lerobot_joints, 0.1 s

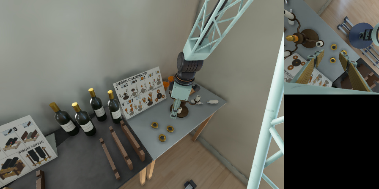R joints -18 25 130 0 24 112, 559 170 196, 1 0 -100, -100 6 -1, 70. Torso joints 146. Base. Camera 58 233 780, 69 20 -69, 28 -96 0
{"j1.pos": -17.9, "j2.pos": 25.2, "j3.pos": 130.2, "j4.pos": -0.3, "j5.pos": 24.2, "j6.pos": 111.7, "grip.pos": 40, "t1.pos": 146.1, "forward.pos": 0.0, "left.pos": 0.0, "turn_left.pos": 0.0}

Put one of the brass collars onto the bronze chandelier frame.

{"j1.pos": -17.9, "j2.pos": 29.4, "j3.pos": 133.1, "j4.pos": 0.3, "j5.pos": 17.7, "j6.pos": 100.5, "grip.pos": 40, "t1.pos": 146.0, "forward.pos": 0.2, "left.pos": -0.2, "turn_left.pos": 0.0}
